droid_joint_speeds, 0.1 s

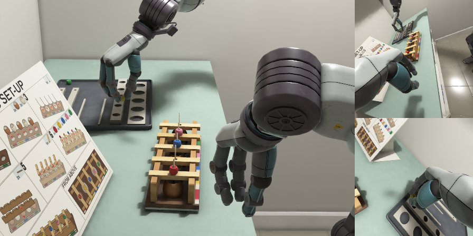R joints 92 58 -102 101 50 -45 53, 728 -292 105, 1 -1 -100, 99 15 1, 9, tips 22 42 153, 34 72 155, 9 71 155. L joints 48 54 -32 92 94 -82 -61, 638 349 142, 0 0 -100, -15 99 0, 20, tips 21 -38 153, 30 -78 155, 6 -78 154. Torso joints 554. Base. Camera 923 974 559, -25 -89 -38, -96 26 2

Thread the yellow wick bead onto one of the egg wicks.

[-0.07, -0.35, 0.08, 0.22, -0.30, -0.63, 0.84, 1.00, 0.000, 0.000, 0.000, 0.000, 0.000, 0.000, 0.000, 0.000, 0.000, -0.02, -0.01, -0.01, -0.03, 0.00, 0.00, -0.02, 0.83, 0.000, 0.000, 0.000, 0.000, 0.000, 0.000, 0.000, 0.000, 0.000, 0.007, 0.000, 0.000, 0.00]
